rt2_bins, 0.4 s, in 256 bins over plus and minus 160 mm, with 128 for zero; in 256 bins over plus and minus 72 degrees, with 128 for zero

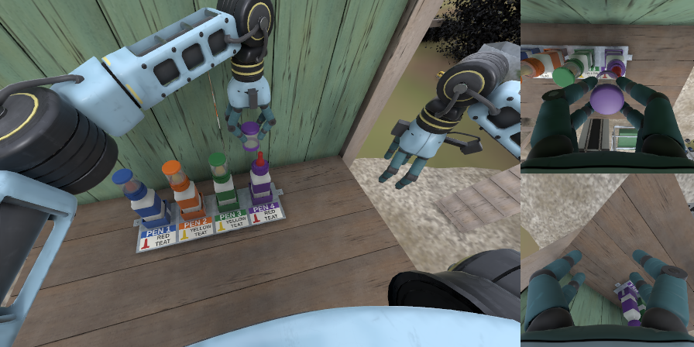R 344 -411 240, 0 0 -100, -73 68 0, 67, tips 19 -42 131, 19 42 131, -19 42 131, -19 -42 131. L 491 -85 302, -2 1 -100, 1 -100 -1, 23, tips 19 19 130, 19 -20 130, -19 -19 130, -19 20 130. Base. Camera 126 -21 613, 60 -14 -79, -24 -97 0

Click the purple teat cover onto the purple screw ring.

0 128 128 128 128 128 128 99 128 128 128 128 128 128 128 128 128 128 128 128 127 120 117 128 128 128 237 128 128 128 128 128 128 128 128 128 128 128 128 128 128 128
